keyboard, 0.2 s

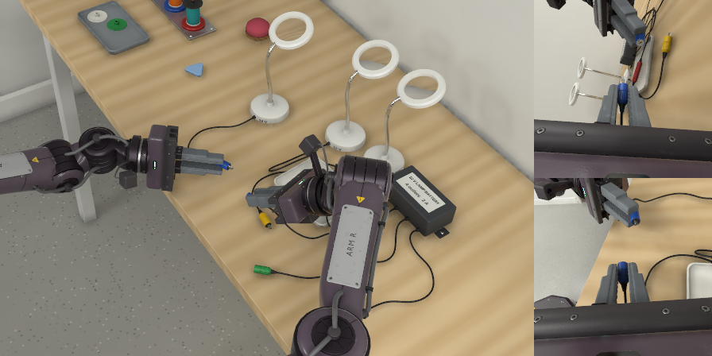R 25 1037 909, -73 54 41, 58 18 80, 13. L -49 1033 981, 100 7 -5, -8 98 -20, 13. Camera 1106, 3 74 68, 100 -4 0

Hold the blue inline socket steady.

R> a2 r8 w20 k5 e1 j3 x13 L> d4 r2 s6 i6 e1 l3 x12
